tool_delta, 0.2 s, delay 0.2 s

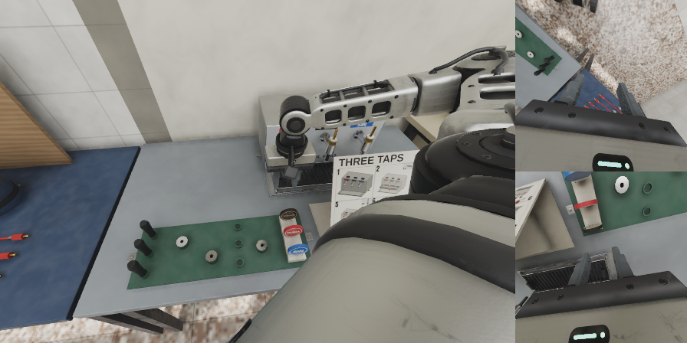R 75 426 354, 0 100 0, -99 0 -12, 40. L -432 187 -89, 0 100 0, -75 0 -66, 61. Base. Head -42 47. Camera 1346, 0 73 68, 100 0 0

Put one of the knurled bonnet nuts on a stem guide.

R560545558500500500504 L500500500 B500500500 E501500
